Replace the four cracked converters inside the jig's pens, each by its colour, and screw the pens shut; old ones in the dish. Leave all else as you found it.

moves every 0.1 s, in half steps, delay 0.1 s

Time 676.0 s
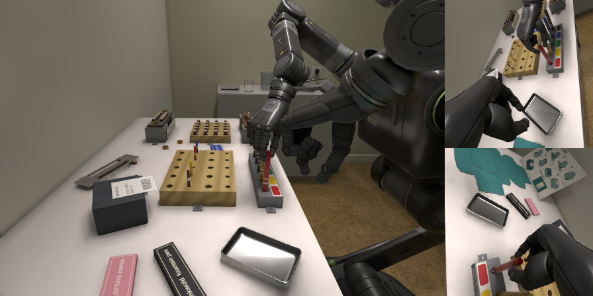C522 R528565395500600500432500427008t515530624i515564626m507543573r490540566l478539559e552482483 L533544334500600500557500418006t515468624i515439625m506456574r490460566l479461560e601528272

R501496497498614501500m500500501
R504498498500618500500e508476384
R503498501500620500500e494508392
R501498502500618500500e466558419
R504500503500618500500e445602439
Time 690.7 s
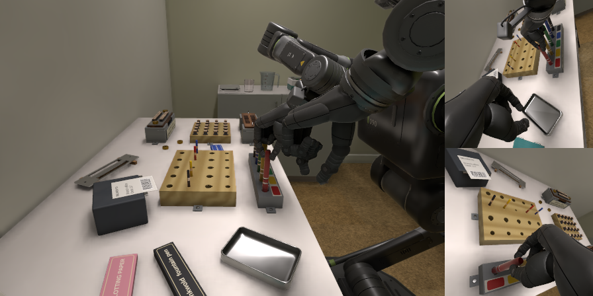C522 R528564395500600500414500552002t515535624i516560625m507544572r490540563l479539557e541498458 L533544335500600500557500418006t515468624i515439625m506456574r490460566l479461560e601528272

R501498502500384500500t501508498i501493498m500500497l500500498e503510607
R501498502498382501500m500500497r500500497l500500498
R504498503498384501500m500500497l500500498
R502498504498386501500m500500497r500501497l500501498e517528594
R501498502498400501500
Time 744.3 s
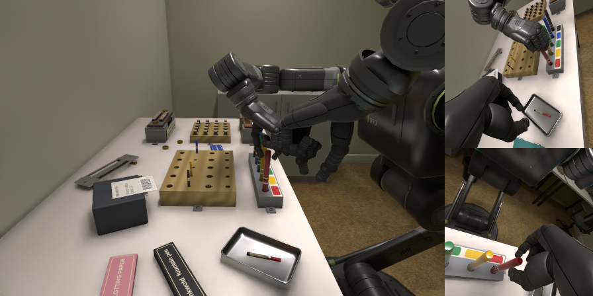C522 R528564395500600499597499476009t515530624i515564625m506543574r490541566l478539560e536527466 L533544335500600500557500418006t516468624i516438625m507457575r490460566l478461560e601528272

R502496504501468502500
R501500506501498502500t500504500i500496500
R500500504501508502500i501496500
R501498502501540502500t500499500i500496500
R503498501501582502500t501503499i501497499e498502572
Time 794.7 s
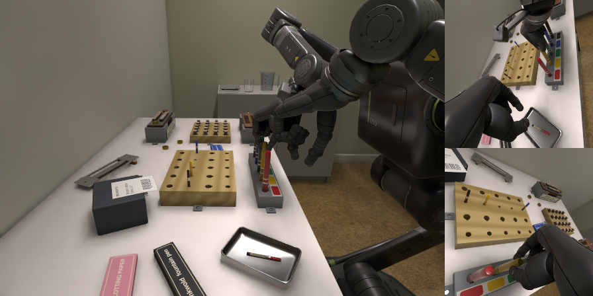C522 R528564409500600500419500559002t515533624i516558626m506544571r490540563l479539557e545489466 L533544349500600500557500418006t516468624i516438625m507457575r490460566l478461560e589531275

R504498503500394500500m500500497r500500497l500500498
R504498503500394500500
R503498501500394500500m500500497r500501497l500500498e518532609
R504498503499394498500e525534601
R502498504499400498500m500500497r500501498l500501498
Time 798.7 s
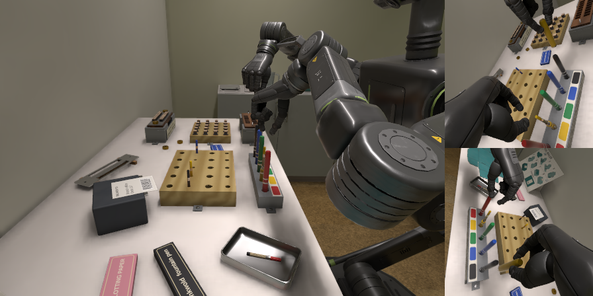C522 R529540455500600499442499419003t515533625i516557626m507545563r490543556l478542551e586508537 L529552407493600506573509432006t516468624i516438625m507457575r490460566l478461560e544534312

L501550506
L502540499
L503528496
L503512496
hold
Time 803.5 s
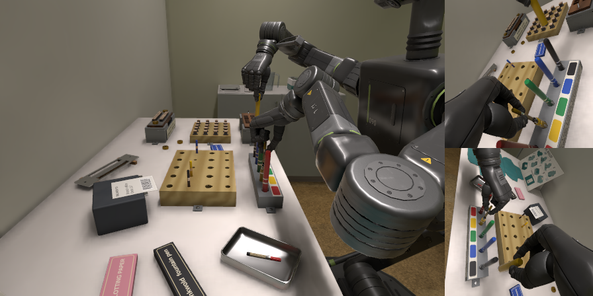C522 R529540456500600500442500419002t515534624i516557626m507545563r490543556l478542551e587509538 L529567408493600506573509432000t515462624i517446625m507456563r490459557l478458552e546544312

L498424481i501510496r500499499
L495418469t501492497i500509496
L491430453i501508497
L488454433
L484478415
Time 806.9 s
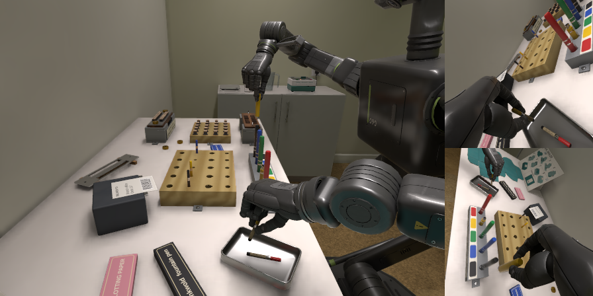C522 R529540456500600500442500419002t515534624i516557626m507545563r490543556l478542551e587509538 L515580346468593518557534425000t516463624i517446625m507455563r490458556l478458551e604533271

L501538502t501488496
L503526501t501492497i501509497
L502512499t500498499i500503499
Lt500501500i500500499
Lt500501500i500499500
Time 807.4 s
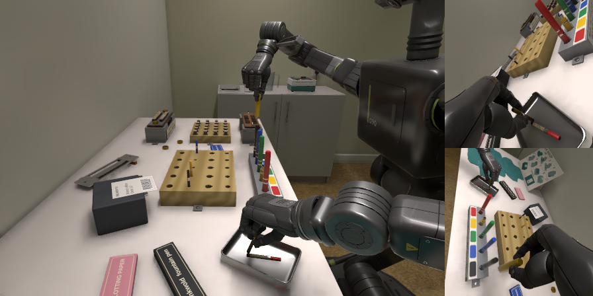C522 R529540456500600500442500419002t515534624i516557626m507545563r490543556l478542551e587509538 L515587346468593519557534425000t515463624i516445626m507455563r490458556l478458551e603535272

L501498502t500502500i500498500
Lt501502500i500498500
Lt501505500i500494500m500500502r500501501l500501501
Lt500504500i499495500m500500504r500503503l500500503
Lt499502500m500501504r500502506l500501504
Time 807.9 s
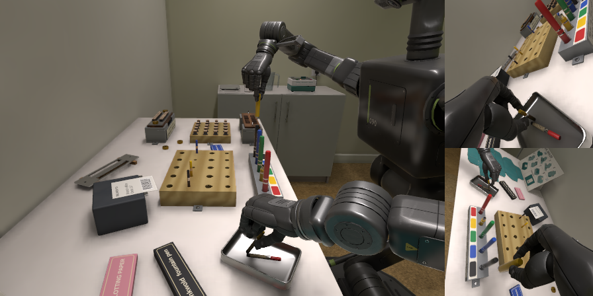C522 R529540456500600500442500419002t515534624i516557626m507545563r490543556l478542551e587509538 L515587346468593519557534425005t516467624i516441626m507455564r490458556l478458552e603536272

Lm500501507l501502506
Lm500500504r500500503l501502503
Lm499499504r500500502l500501502
Lm499500502r500500502l500500502
Lm500500502r500500502
L502496499m500500502r500500502
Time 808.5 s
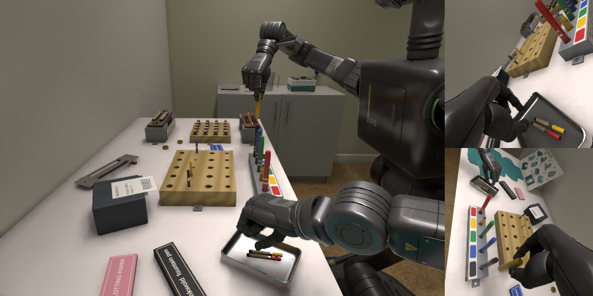C522 R529540456500600500442500419002t515534624i516557626m507545563r490543556l478542551e587509538 L515587346468593519557534425007t515469624i515438626m506456572r490460563l478460558e603536272

L504488498m500500502r500500502
L506478499l501501501
L507456501
L506434504
L500418513
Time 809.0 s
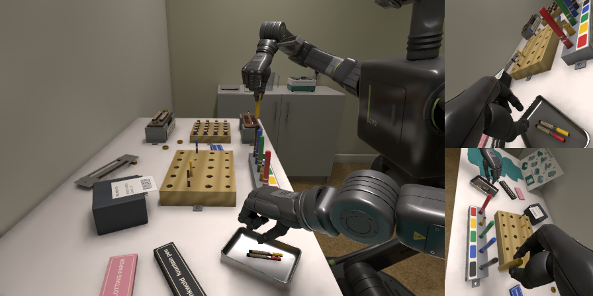C522 R529540456500600500442500419002t515534624i516557626m507545563r490543556l478542551e587509538 L516581346468593519557534425006t515469624i515438626m506456574r490460566l479461560e604534271

L489414527499500498500
L473432550498498496500e438524514
L459454568497496493500e404540527
L449478584498494490500
L443492595497494488500
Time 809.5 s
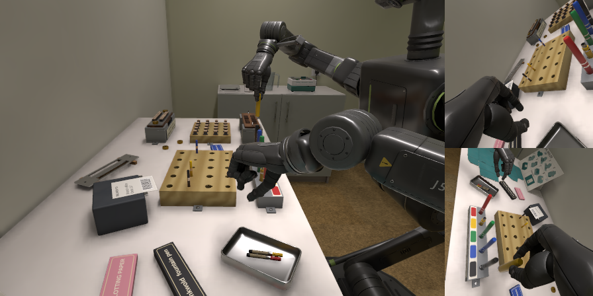C522 R529540456500600500442500419002t515534624i516557626m507545563r490543556l478542551e587509538 L510565357472594516560531426006t515469624i515438626m506456574r490460566l479461560e593537274

L440496599495494489500
L440496599495492489500
L442496598495492489500
L443496600497494488500
L443496600497494488500
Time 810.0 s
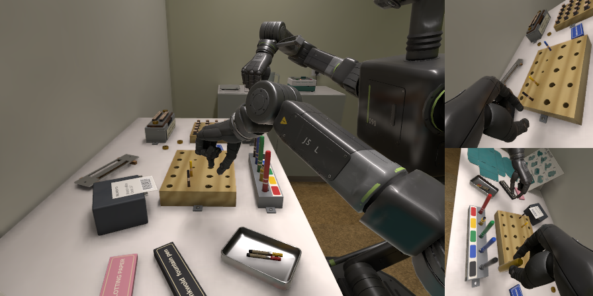C522 R529540456500600500442500419002t515534624i516557626m507545563r490543556l478542551e587509538 L494564382482598511567521429006t515469624i515438626m506456574r490460566l479461560e562546293

L442498598495494489500e420486603
L443500595495494489500e432480605
L447504584496494491500
L462518564497494495500
L476530542498496496500
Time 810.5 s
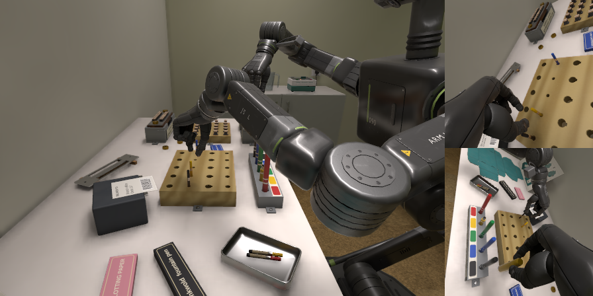C522 R529540456500600500442500419002t515534624i516557626m507545563r490543556l478542551e587509538 L480565406492599507572511432006t515469624i515438626m506456574r490460566l479461560e542543320

L488532517
L497524504
L501514497
L503504496
hold
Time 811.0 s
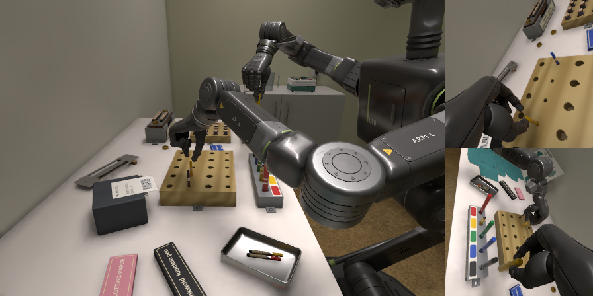C522 R529540456500600500442500419002t515534624i516557626m507545563r490543556l478542551e587509538 L478572410493600506573510433006t515469624i515438626m506456574r490460566l479461560e540545326

R502498499
hold
hold
hold
L502496495
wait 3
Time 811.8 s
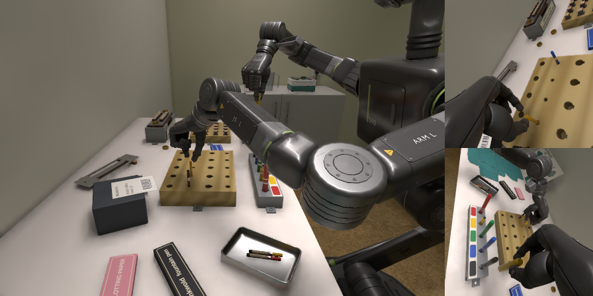C522 R529540456500600500442500419002t515534624i516557626m507545563r490543556l478542551e587509538 L478572409493600506573510433006t515469624i515438626m506456574r490460566l479461560e541545326

L501504497
L501510497
L501522497
L502530499
L504536498
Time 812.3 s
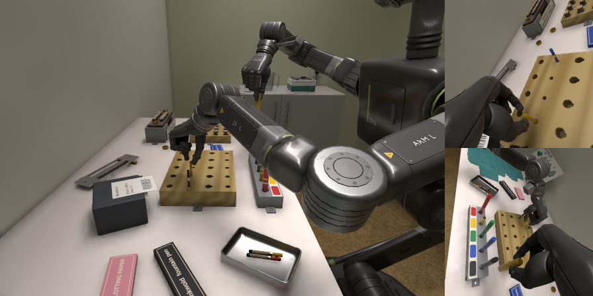C522 R529540456500600500442500419002t515534624i516557626m507545563r490543556l478542551e587509538 L478575409493600506573510433006t515469624i515438626m506456574r490460566l479461560e541547326

L503534496
L501526497
L502518499
hold
hold
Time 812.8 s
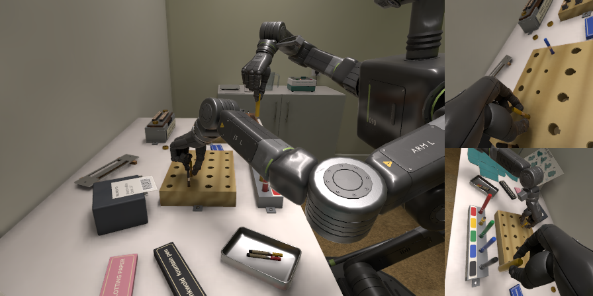C522 R529540456500600500442500419002t515534624i516557626m507545563r490543556l478542551e587509538 L478582409493600506573510433006t515469624i515438626m506456574r490460566l479461560e542551326

hold
Lt500495500i500506500
hold
Li501507500
Lt500496500i501507499
Lt500496500
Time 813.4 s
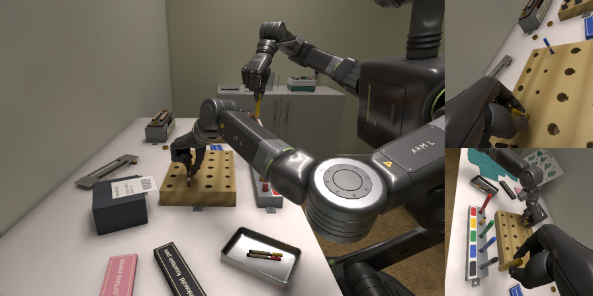C522 R529540456500600500442500419002t515534624i516557626m507545563r490543556l478542551e587509538 L478582409493600506573510433000t515464624i516444626m506456574r490460566l479461560e542551326

Lt501497499
Lt501492497i501508497m500500498r500499498l500500498
Lt501488495i502512495m500500497r500500497
L501496497m500500497l501500497
L501488497t501488496i502512496m500500497r500500497
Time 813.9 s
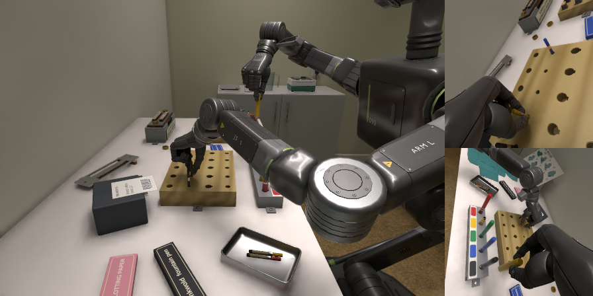C522 R529540456500600500442500419002t515534624i516557626m507545563r490543556l478542551e587509538 L478582409493600506573510433000t515463624i516446626m506456572r490460564l479461558e542551326

L501476497m500500497r500500497l501499497
L502462499m500500497
L504446498m500500497r500500497l500500498
L506430499m500500497l500500498e489462501
L517422499m500500497r499499497l500500498e491458495
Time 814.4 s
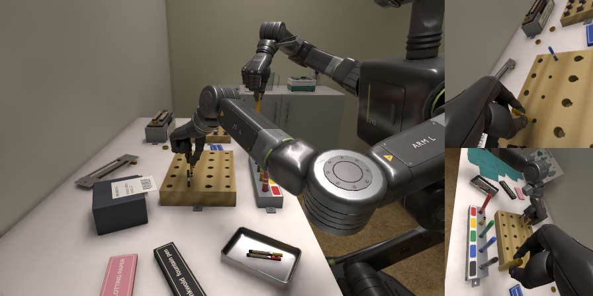C522 R529540456500600500442500419002t515534624i516557626m507545563r490543556l478542551e587509538 L478574409493600506573510433000t515463624i516446626m506456567r491460560l479460554e541548326

Ri502490496 L537420498e495460489
L563426497m500500497l500499498
L589438496
L604446496m500499498r500499499
L607452497
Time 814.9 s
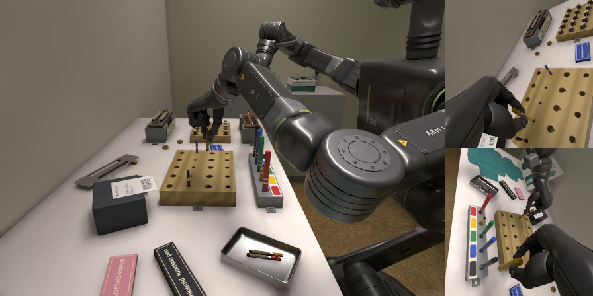C522 R529540456500600500442500419002t515534624i517558626m507545563r490543556l478542551e587509538 L492556409492599506573510433000t515463624i516446626m506456563r490459557l479459552e541539322

L607458497t502488496r500499499l500499499
L609468498e505478482
L607484497
L602504497
L581526498
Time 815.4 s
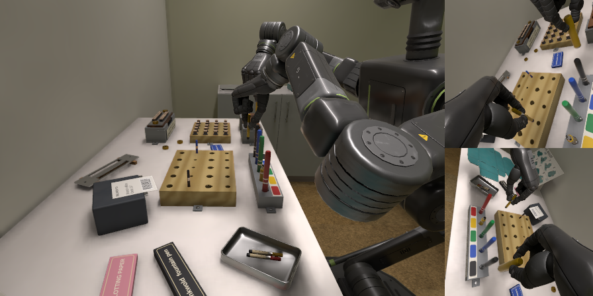C522 R529540456500600500442500419002t515534624i517558626m507545563r490543556l478542551e587509538 L519548409492599506573510433000t515463624i516446626m506455563r490458556l478458551e542534316

L552544498
L526554499
L511560499
L504552498
L501536497
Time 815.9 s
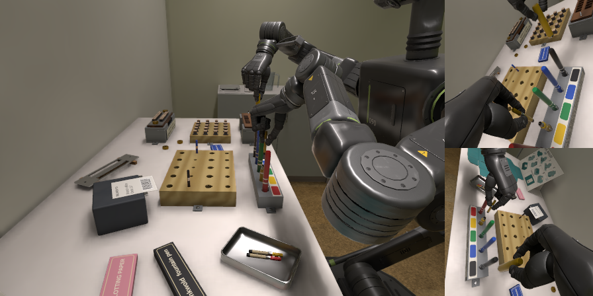C522 R529540456500600500442500419002t515534624i517558626m507545563r490543556l478542551e587509538 L529561409493600506573510433000t515463624i516446626m506455563r490458556l478458551e544541315

L501520497
hold
hold
hold
L502500499
L502502499504500503500
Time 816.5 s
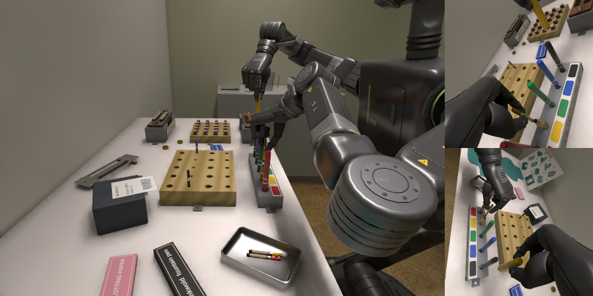C522 R529540456500600500442500419002t515534624i517558626m507545563r490543556l478542551e587509538 L529565408493600506573510433000t515463624i516446626m506455563r490458556l478458551e546545314

L504506498504500505500
L503506496504500505500
L503508496504500503500
L501508497
L502508499
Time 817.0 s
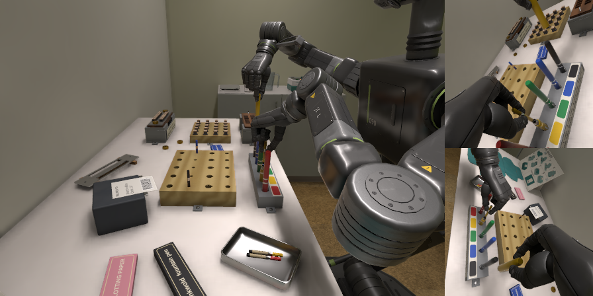C522 R529540456500600500442500419002t515534624i517558626m507545563r490543556l478542551e587509538 L529567408490599509573514433000t515463624i516446626m506455563r490458556l478458551e547547312

L502508499
L502510499
L502510499
L502506499
Rt503511497i501489497
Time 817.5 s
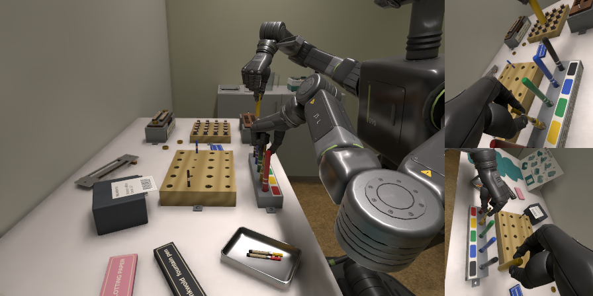C522 R529540456500600500442500419002t515534624i517558626m507545563r490543556l478542551e587509538 L529570409490599509573514433000t515463624i516446626m506455563r490458556l478458551e548549312

Lt503489497r500499500
hold
hold
L501498497t501491497i501509497
Lt500497499i500503499
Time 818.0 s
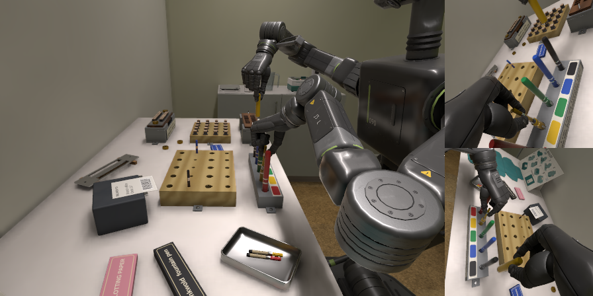C522 R529540456500600500442500419002t517535624i516558626m507545563r490543556l478542551e587509538 L529570409490599509573514433000t516463624i516447626m506455563r490457556l478458551e548549312

Lt500501500i500499500
Lt500501500i500499500
Rt500511497i501488496 Lt500502500i500498500
Lt500502500i500498500
Lt500505500i499494500m500500502r500501501l500501501
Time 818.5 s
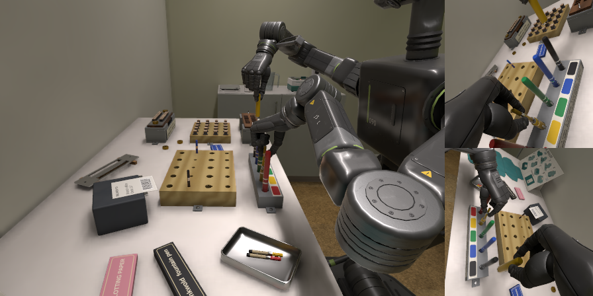C522 R529540456500600500442500419002t517535624i516558626m507545563r490543556l478542551e587509538 L529570408490599509573514433001t515466624i516444626m506455563r490457556l478458551e548549312

Lt500504500r500500503
Lt500501500m500501507r500501504l500501504
Lm500503506r500501507l501502505
Li500499499m500501507l501501506
Lt500499500m500500505r500501505l500500503
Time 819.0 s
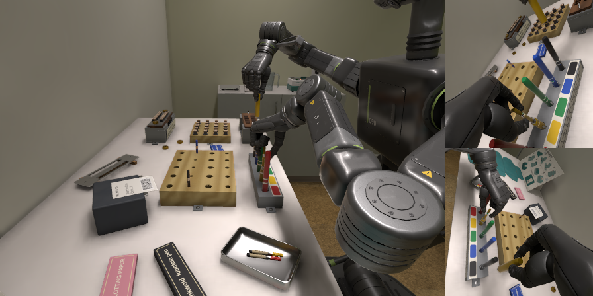C522 R529540456500600500442500419002t516535624i516558626m507545563r490543556l478542551e587509538 L529570408490599509573514433006t515469624i515439626m506456569r490459561l478460554e548549312

L502496499r500500502l500500503
L502488499m500500502r500500502
Rt499510496 L502478499499500498500r500500501
L501466497496500497500
L501458497496500497500t500497500i500501500
